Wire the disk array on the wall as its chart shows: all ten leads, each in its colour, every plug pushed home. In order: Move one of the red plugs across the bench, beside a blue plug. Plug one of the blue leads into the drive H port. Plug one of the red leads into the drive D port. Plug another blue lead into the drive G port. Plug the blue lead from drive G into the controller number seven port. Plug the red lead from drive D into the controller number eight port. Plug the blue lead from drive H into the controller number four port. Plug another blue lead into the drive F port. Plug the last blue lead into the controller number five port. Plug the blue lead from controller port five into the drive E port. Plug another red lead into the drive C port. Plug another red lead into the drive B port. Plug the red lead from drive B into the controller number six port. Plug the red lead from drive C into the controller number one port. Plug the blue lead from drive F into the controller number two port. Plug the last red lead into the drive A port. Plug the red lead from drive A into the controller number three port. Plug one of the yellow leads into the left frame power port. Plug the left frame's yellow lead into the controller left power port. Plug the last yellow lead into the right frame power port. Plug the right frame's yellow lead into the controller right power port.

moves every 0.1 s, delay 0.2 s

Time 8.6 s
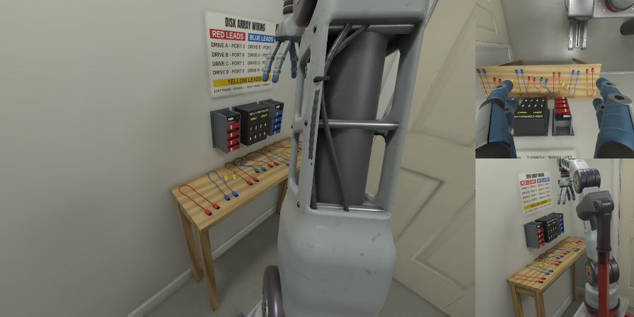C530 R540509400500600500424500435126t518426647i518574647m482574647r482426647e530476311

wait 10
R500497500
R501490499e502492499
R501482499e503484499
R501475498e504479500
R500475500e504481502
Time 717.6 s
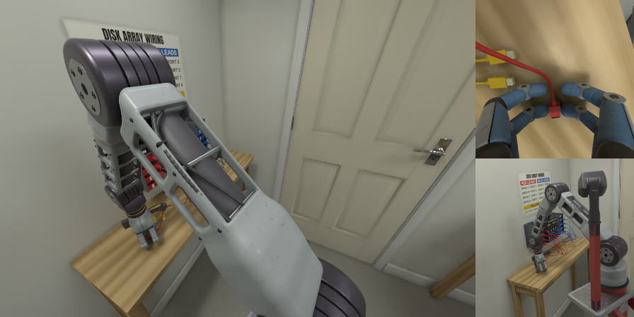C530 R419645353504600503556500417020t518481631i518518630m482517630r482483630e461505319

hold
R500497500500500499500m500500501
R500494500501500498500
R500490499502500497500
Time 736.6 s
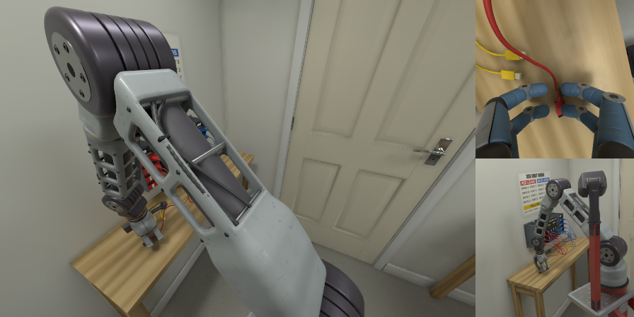C530 R421642354499598518569514429017t518483631i518516631m482517631r482484630e464500314

R497500502
R498500502
hold
hold
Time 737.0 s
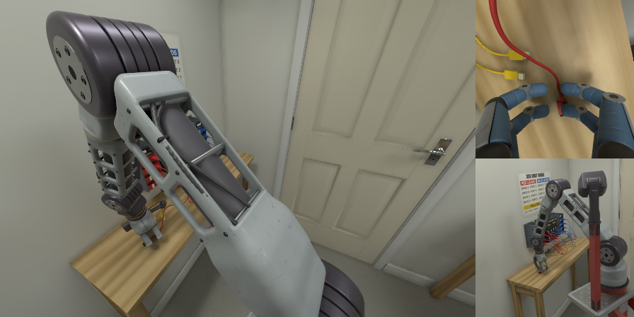C530 R420642355499598518569514429017t518483631i518516631m482517631r482484630e463500315

hold
hold
hold
R500501499t500504500i500497500m500496500r500503501
Rt500505500i500495500m500495500r500504501
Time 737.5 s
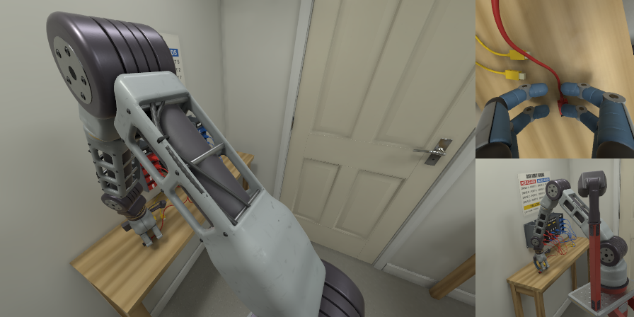C530 R420642355499598518569514429017t518483631i518516631m482517631r482484630e463500315

R501502498500500499500t500505500i500495500m500495500r500505500
R501502498500500498500t500504500i500495500m500495500r500505500
R501502498499500497500t500503500i500495500m500495500r500505500
R501501498498500497500t500503500i500495500m500495500r500505500
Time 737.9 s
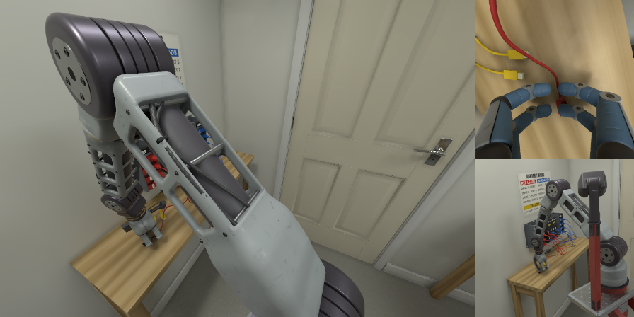C530 R420642354500598518569513429006t518489631i518511631m482511631r482489631e463501315

R502501498498500498500t500504500i500495500m500495500r500505500
R502501498498499499500t500504500i500496500m500496500r500504500
R502502499497499499500t500500499i500499499m500499499r500501499
Rt500502498i500496497m500496497r500505497
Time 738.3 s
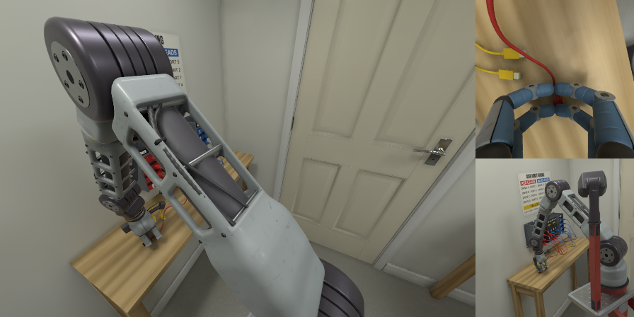C530 R421643353503599515570508429000t518493631i518507631m482506631r482493632e462501315

R501501500
Rm500496499
Ri500496499
hold
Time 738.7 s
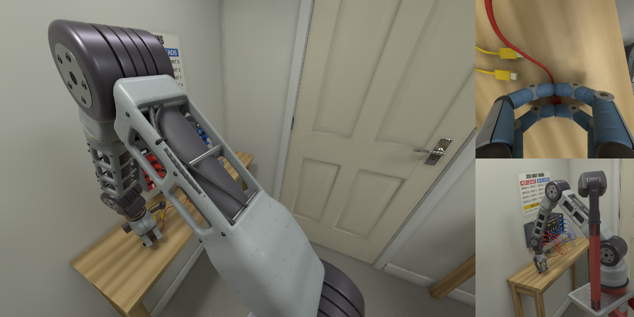C530 R421643353504599514570507429000t518493630i518506630m482506630r482494631e462502316

hold
R501500500498498499500t500500499i500498498m500498498r500502498
R502500499496497499500t500495500i500505499m500505499r500495499
R503501499496498500500t500489501i500513500m500513500r500488500
R503501498498499502500t500488502i500515501m500514501r500486501
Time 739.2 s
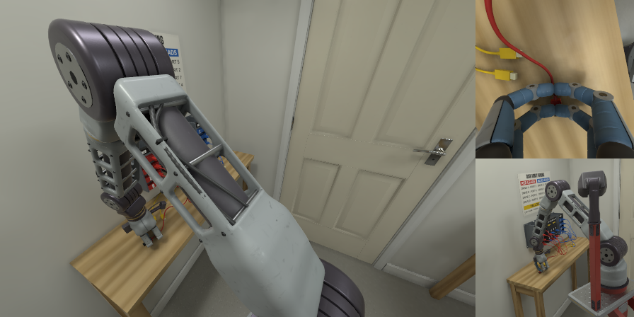C530 R422643353504599512571505430000t518492630i518505630m482506630r482493631e462502316

R503501498501498505500t500492500m500510501r500490501
R503501498503498507500i500505500
R503501498504498508500
R502501498503498508500
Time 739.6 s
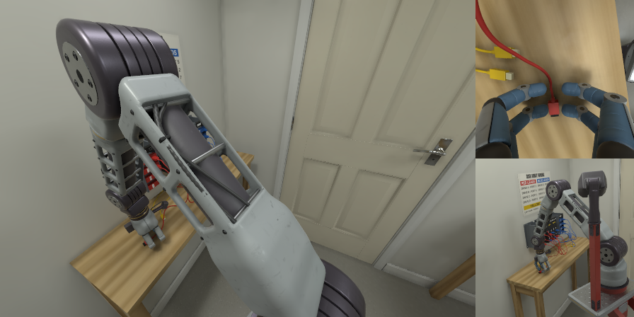C530 R423643352499599511573508432024t518480631i518520631m482520631r482480631e464500316

R502501498502498508500
R503502499502498507500
R502501499501498505500
R501501500501498504500
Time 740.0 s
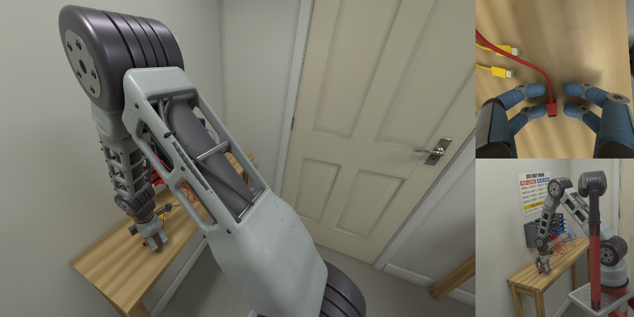C530 R423644351488598515573519434025t518479630i518520630m482520631r482479631e467498316

hold
R500500500
hold
hold
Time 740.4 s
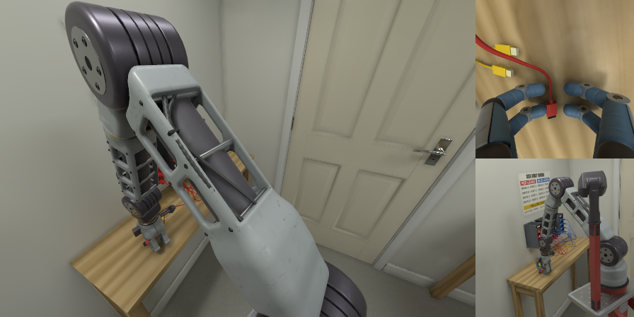C530 R424644351483597516574523436025t518479630i518520630m482520631r482479631e467498317

hold
R499500501502501500500t500501500m500499499r500501499
R498499502504502501500t500503499i500496499m500496498r500505498
R498499501504502502500t500502500i500498500m500498500r500502500
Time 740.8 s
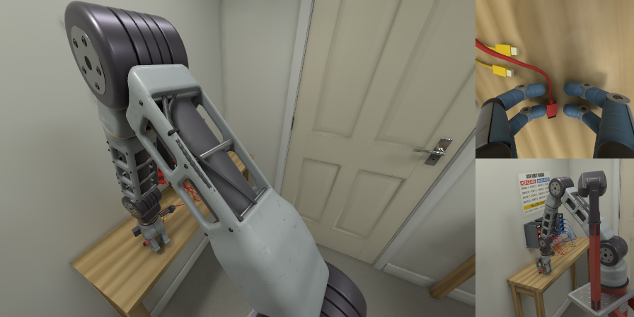C530 R424644351483597516573523436025t518479630i518520630m482520631r482479631e467498316

R498499500503502503500t500502499i500497499m500498499r500503499
R499500499502502502500t500500501i500500501m500500501r500500501
hold
hold
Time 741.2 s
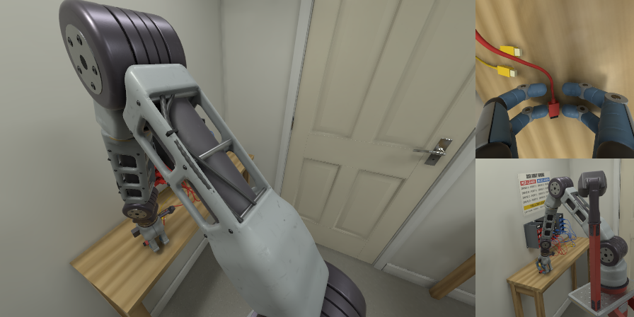C530 R423644352481596521571528435020t518482630i518518630m482518630r482482630e467498315

R500499501501500501500
hold
R500500500
hold
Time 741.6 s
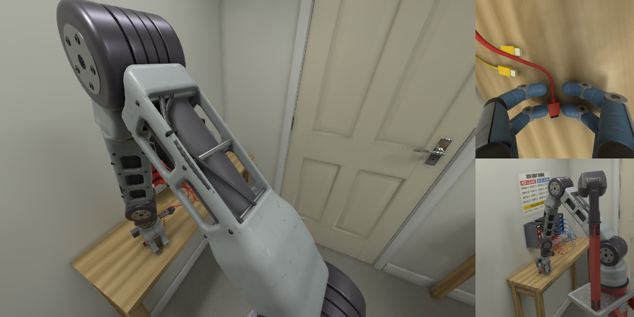C530 R423644352481596522570529435021t518482631i518518631m482518631r482482631e467497315

hold
hold
Rt500503500i500496500m500497500r500504500
R499500500t500502499i500497499m500497499r500503499
Rt500508496i500488494m500489494r500512494
